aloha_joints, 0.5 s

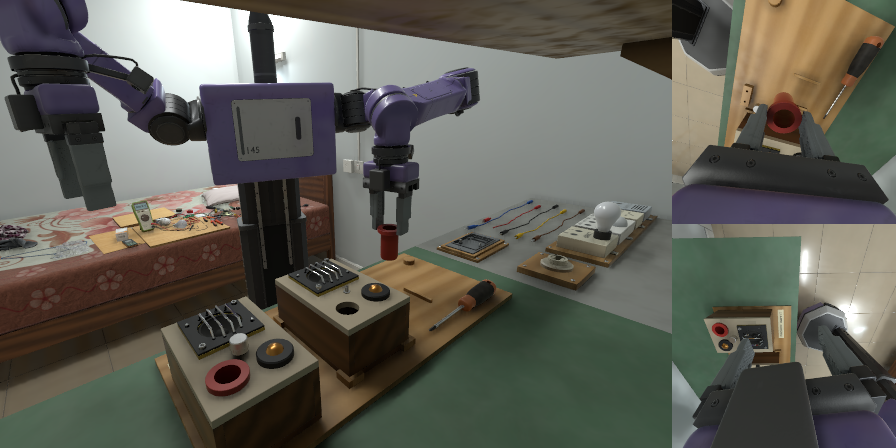R joints 144 39 32 87 -21 -94 111, 542 -307 1096, 0 0 -100, -87 -50 0, 94. L joints 103 45 75 109 -53 -99 31, 472 154 966, -1 1 -100, 87 49 0, 46. Torso joints 760. Camera 1036 -143 1184, -90 30 -32, 32 95 -4
[1.802, 0.786, 1.307, 1.896, -0.917, -1.726, 0.547, 0.49, 2.521, 0.678, 0.554, 1.527, -0.362, -1.637, 1.938, 1.00, 0.760]

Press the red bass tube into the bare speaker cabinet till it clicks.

[1.769, 0.336, 1.379, 1.313, -0.793, -1.813, 0.458, 0.38, 2.521, 0.678, 0.554, 1.525, -0.361, -1.638, 1.937, 1.00, 0.760]
